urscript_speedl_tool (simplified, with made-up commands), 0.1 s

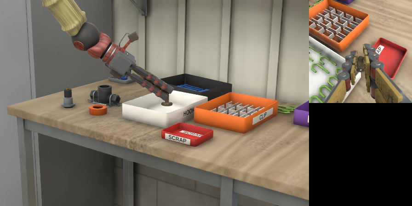R 33 384 1469, 82 57 0, 0 -1 -100, 11. Camera 505, 0 28 96, 100 -1 0

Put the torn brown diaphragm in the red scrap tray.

speedl(in_tool([0.047, 0.169, 0.143, -0.26, 0.01, 0.22]), a=5)
rq_move(239)
